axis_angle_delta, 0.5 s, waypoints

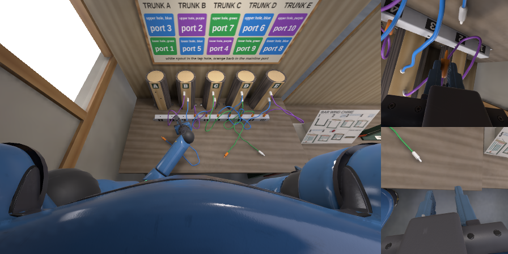R 210 -548 1095, 50 -22 -84, 19 -91 36, 36. L 533 73 984, 75 25 -61, -36 93 -6, 15. Base. Head 0 62. Camera 95 0 1738, 47 0 -88, 0 -100 0

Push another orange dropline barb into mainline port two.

right position: 0.0 0.0 0.0
left position: 6.4 2.6 -2.4; rotation: 0.64 -0.76 -0.09 8.6; gripper: 0.0
base: 0.0 0.0 0.0
